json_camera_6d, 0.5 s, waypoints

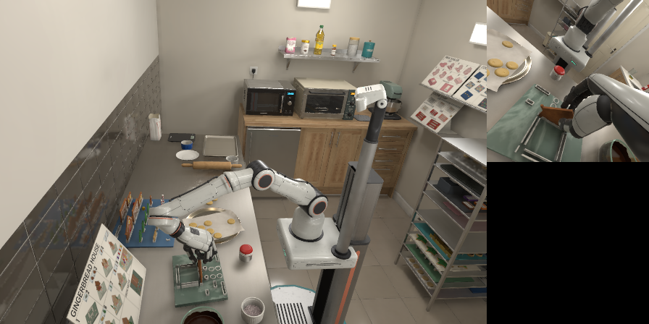R -183 404 1345, -2 88 48, 97 -9 21, 20, tips 21 46 177, 34 87 178, 9 87 178, -14 57 94, -30 56 84. Base. Camera 1100, 6 -89 -46
{"arm": {"position": [-0.183, 0.404, 1.345], "rotation": [-0.230, -0.469, 0.853, 0.973, -0.091, 0.212], "gripper": 0.020, "thumb": [0.021, 0.046, 0.177], "index": [0.034, 0.087, 0.178], "middle": [0.009, 0.087, 0.178], "ring": [-0.014, 0.057, 0.094], "little": [-0.030, 0.056, 0.084]}, "base": [0.000, 0.000, 0.000]}

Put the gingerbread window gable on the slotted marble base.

{"arm": {"position": [-0.183, 0.408, 1.347], "rotation": [-0.231, -0.465, 0.855, 0.973, -0.087, 0.216], "gripper": 0.015, "thumb": [0.021, 0.050, 0.177], "index": [0.034, 0.084, 0.178], "middle": [0.009, 0.083, 0.178], "ring": [-0.014, 0.057, 0.094], "little": [-0.030, 0.056, 0.084]}, "base": [0.000, 0.000, 0.000]}
